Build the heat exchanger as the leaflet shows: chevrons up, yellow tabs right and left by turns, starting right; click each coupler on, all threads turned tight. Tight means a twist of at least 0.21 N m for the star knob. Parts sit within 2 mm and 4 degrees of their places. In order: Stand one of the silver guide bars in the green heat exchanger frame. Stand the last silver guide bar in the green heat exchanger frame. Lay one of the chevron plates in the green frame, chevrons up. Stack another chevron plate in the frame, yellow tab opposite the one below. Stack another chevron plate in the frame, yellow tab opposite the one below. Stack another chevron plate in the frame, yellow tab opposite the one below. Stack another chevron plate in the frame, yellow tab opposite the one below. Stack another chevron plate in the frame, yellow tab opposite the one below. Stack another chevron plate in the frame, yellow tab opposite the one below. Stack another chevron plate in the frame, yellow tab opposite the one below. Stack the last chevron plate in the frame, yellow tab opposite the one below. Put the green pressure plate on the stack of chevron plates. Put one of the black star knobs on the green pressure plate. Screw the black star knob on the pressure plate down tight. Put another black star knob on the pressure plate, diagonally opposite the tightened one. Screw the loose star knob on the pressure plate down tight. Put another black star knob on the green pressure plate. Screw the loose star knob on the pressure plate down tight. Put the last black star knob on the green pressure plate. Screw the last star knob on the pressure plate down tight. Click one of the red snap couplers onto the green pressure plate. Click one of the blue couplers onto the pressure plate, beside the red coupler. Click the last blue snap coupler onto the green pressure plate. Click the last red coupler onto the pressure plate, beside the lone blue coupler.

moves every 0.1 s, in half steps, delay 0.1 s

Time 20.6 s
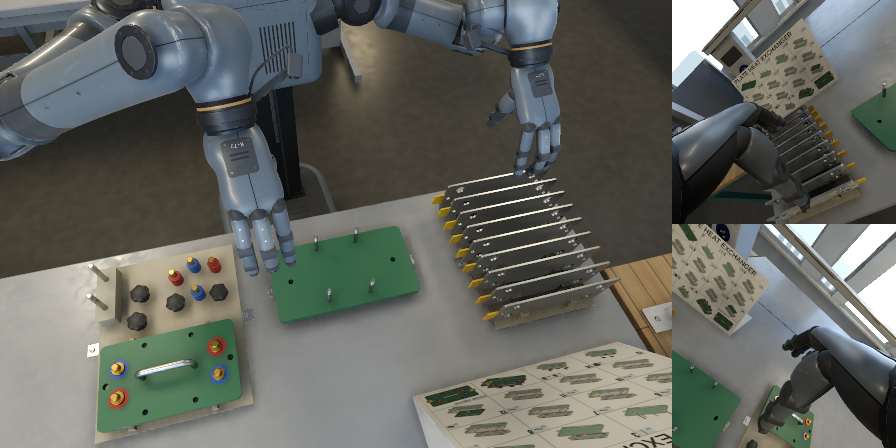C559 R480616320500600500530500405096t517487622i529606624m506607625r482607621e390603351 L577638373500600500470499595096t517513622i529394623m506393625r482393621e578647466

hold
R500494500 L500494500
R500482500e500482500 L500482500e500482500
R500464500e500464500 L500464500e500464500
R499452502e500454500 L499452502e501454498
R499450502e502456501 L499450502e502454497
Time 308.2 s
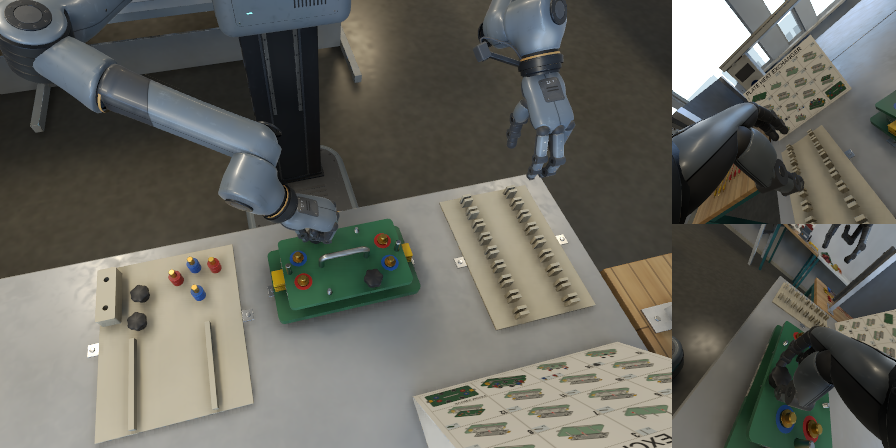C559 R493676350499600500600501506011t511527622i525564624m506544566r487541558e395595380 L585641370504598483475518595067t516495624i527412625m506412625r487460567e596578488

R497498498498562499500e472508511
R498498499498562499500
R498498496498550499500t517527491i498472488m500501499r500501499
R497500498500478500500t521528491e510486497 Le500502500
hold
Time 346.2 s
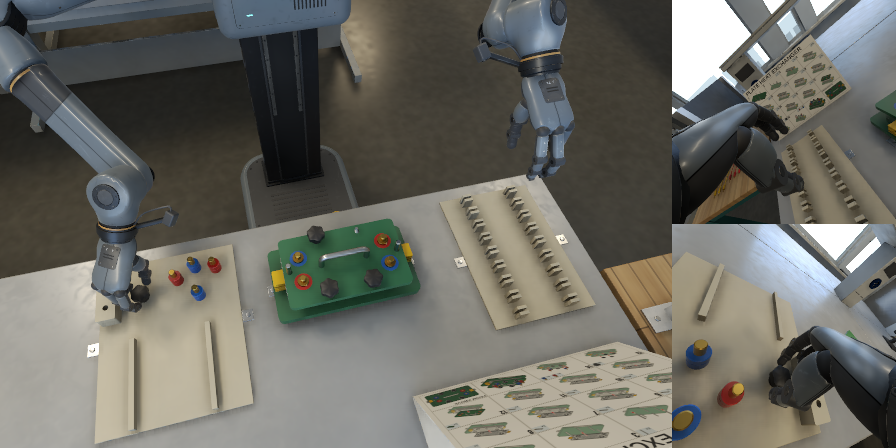C559 R407693325500600500473500404020t517521624i526571625m506544575r487540567e359602410 L585642370504598483475518595067t516495624i527412625m506412625r487460567e596579488

Rt500505500i500495500
Rt500505500i500498500
Rt500505499i499495499r500500499
Rt501511497i499489497m500500497r500500497
Rt502515496i499484495
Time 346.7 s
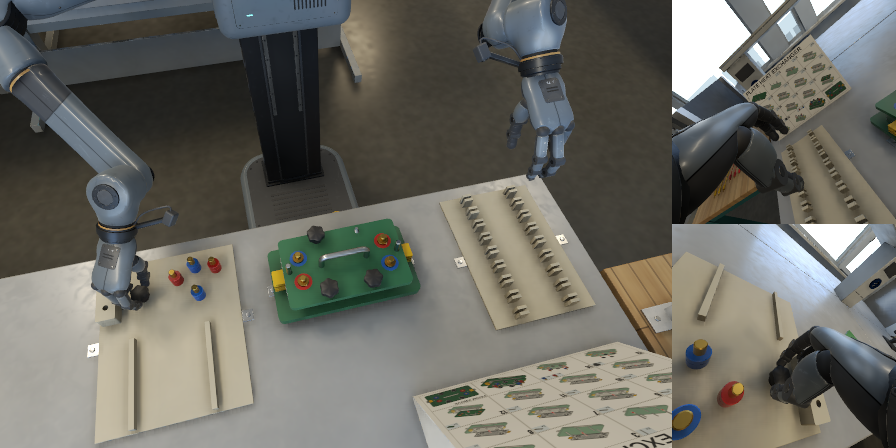C559 R406693325500600500473500404014t516525624i525568625m506544575r487540567e359602410 L585641370504598483475518595067t516495624i527412625m506412625r487460567e596579488

Rm500500497r500500497
Rt503516496i499483495m500500497r500500497
Rm500500497r500500497
Rm500500497r500500497
hold
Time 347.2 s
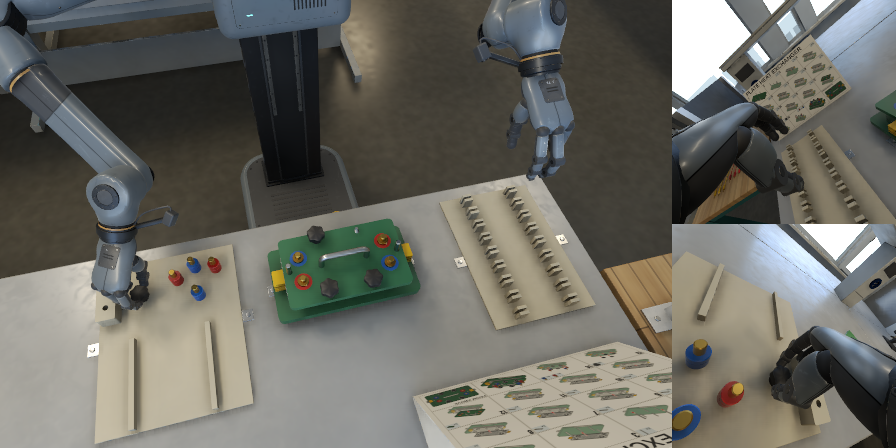C559 R406693325500600500473500404012t515526624i525566625m506544570r487540562e359602410 L585641370504598483475518595067t516495624i527412625m506412625r487460567e596579488

R500496500m500500497r500501497
R500480500
R500460500e496468502
R504438501t504516496m500500497r500501499e494458508
R507418500
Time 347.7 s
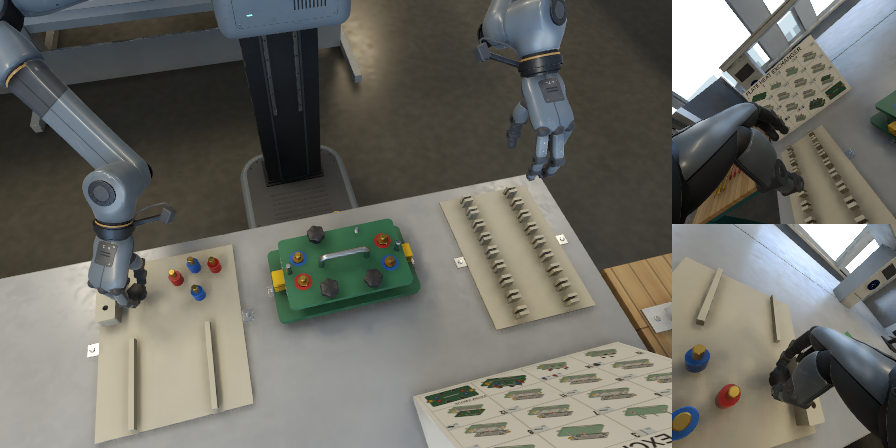C559 R406689325500600500473500404012t515526624i525566625m506544566r487541558e359599410 L585641370504598483475518595067t516495624i527412625m506412625r487460567e596579488

R516408505
R530404507500498500500m500501499r500501499
R552422514503490500500
R576446519503480500500
R592470524500474500500
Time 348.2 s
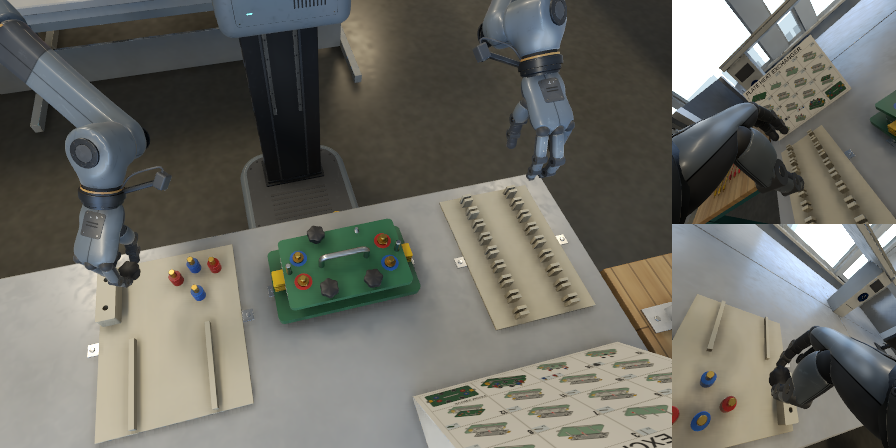C559 R413666327500600500476500403013t516526624i525566625m506545563r486543557e358590413 L585641370504598483475518595067t516495624i527412625m506412625r487460567e596579488

R600486527500470500500
R601494528500468500500
R600494527500468500500e525514464
R601492528500468500500
R601494528501468498500
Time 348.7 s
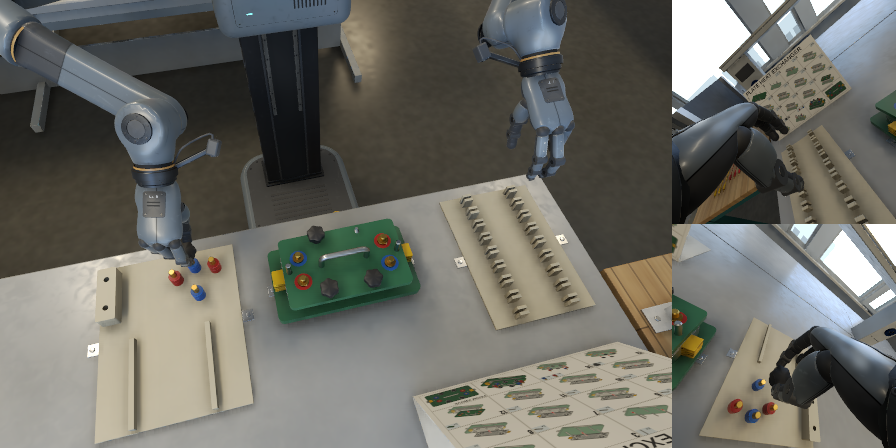C559 R439662334500600500503500400013t516526624i525566625m506545563r486543557e362593406 L585641370504598483475518595067t516495624i527412625m506412625r487460567e596579488

R601496528501470498500
R600496527500470500500
R600496527500468500500
R601498528501468498500e552518457
R601498528501468498500e557512457
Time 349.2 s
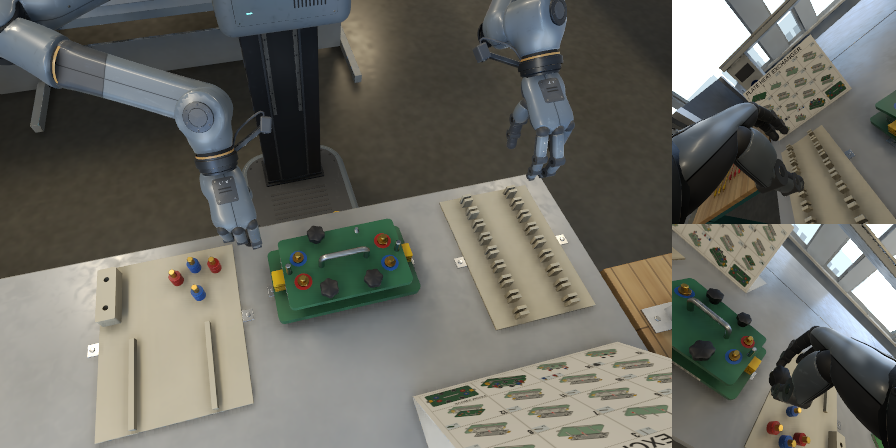C559 R466660341499600500532500405013t516526624i525566625m506545563r486543557e373600394 L585641370504598483475518595067t516495624i527412625m506412625r487460567e596579488

R601500528498468499500t505516496
R600500527498468499500
R600500527501468498500
R600502527501470498500e571510468
R597510527498472499500
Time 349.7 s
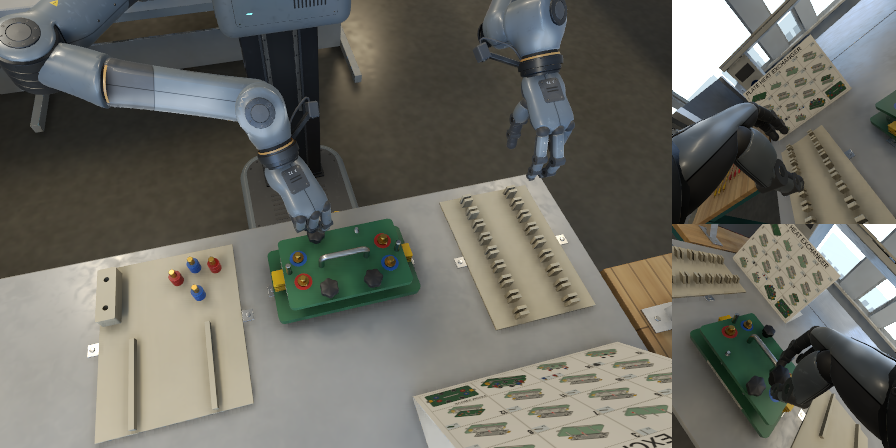C559 R494660348500600501558501419013t517526624i525566625m506545563r486543557e389604383 L585641370504598483475518595067t516495624i527412625m506412625r487460567e596579488

R579526524498480499500
R557538517
R534534511501498498500
R518522506
hold
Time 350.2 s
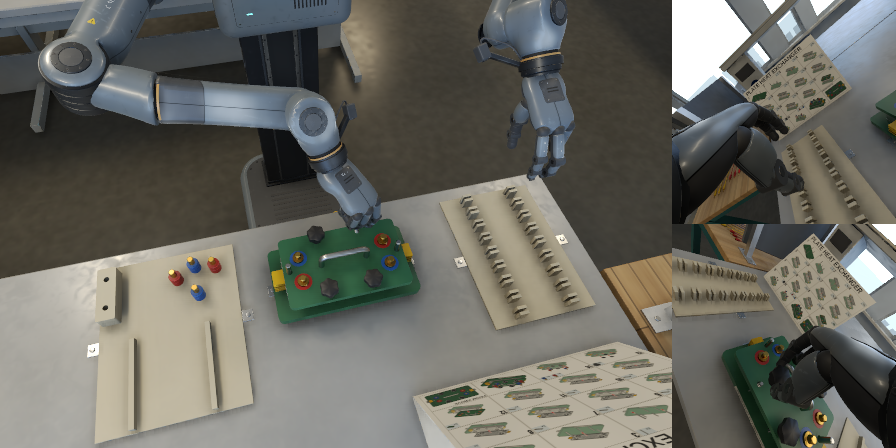C559 R513667353499600501570501428013t517526624i525566625m506545563r486543557e405610379 L585642370504598483475518595067t516495624i527412625m506412625r487460567e596579488

R502502501498500499500
hold
hold
R498500499
hold
hold
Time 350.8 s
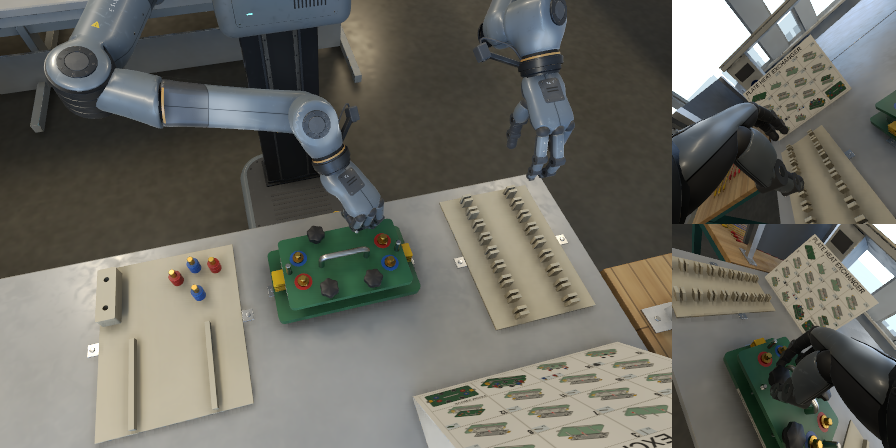C559 R514668354500600500570500428013t517526624i525566625m506545563r486543557e405611379 L585642370504598483475518595067t516495624i527412625m506412625r487460567e596579488

hold
R499502502
R499506504
R498508506
R497508508
R497510508
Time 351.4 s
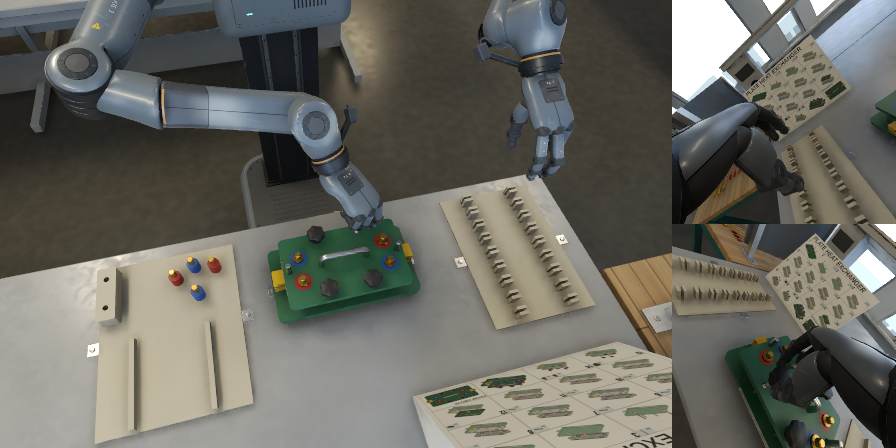C559 R513670354500600500570500428013t517526624i525566625m506545563r486543557e405611379 L585642370504598483475518595067t516495624i527412625m506412625r487460567e596579488

R496510505
R499510502
R500510500
R500512500
R500512500
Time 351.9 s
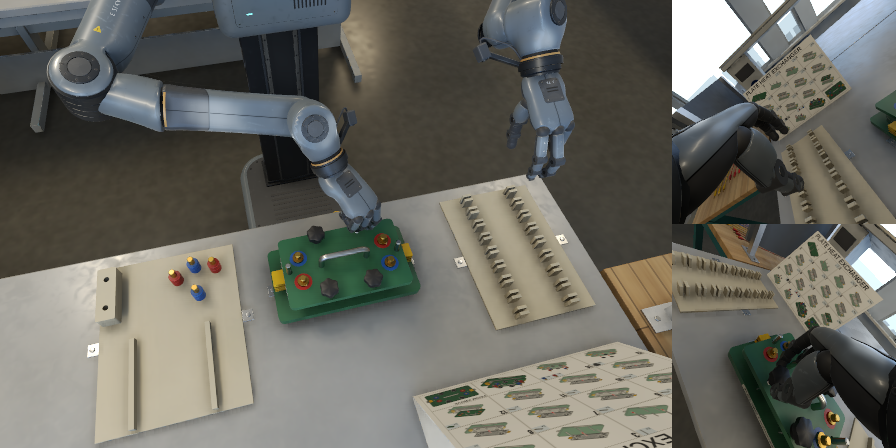C559 R513672355500600500570500428013t517526624i525566625m506545563r486543557e405613380 L585641370504598483475518595067t516495624i527412625m506412625r487460567e596579488

R500512500
R500510500
R500510500
R498508499t502517496
R498508499
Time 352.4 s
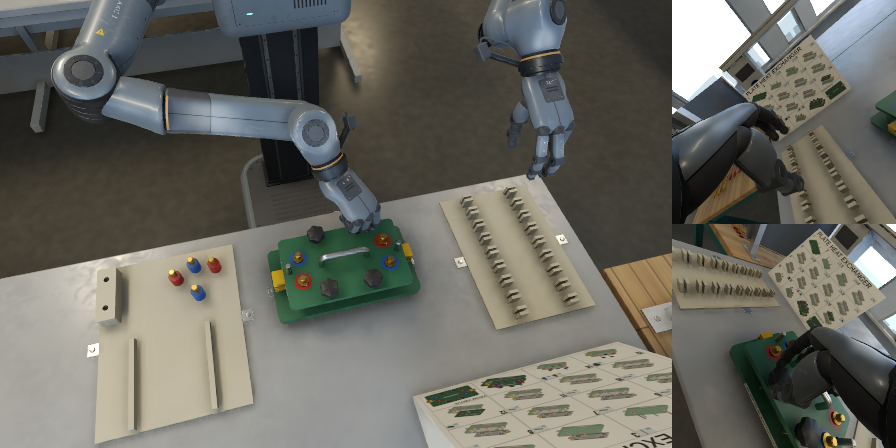C559 R513675355500600500570500428013t517526624i525566625m506545563r486543557e405615380 L585641370504598483475518595067t516495624i527412625m506412625r487460567e596579488

hold
R501500498500500500500
R498500499
hold
hold
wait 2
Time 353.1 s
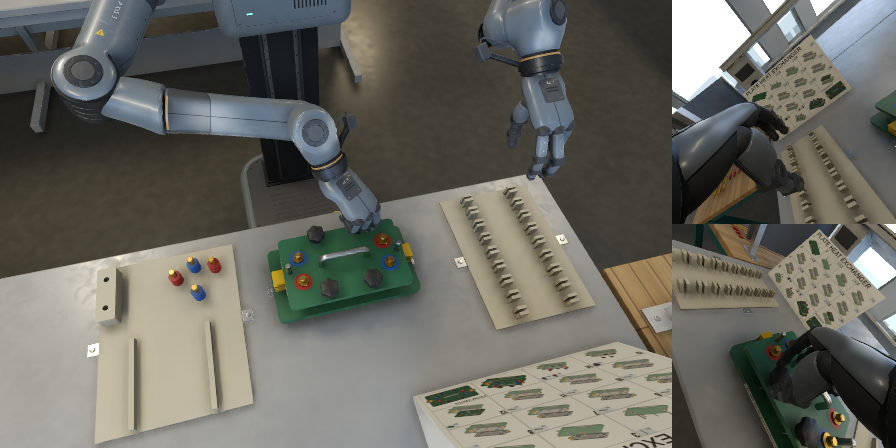C559 R513675355501600500570500428014t517526624i525567625m506545563r486543557e405615380 L585641370504598483475518595067t516495624i527412625m506412625r487460567e596579488

Rt502515496i499486496
Rt501507498i500494498
Rt500499500i500501500
R498502499502500501500t500499500
Rt500498500i500501500
Rt500498500i500502500
Rt500496500i500503500
Rt500493500i501508500m500499505r500498504
Ri501506500m500498507r500499505
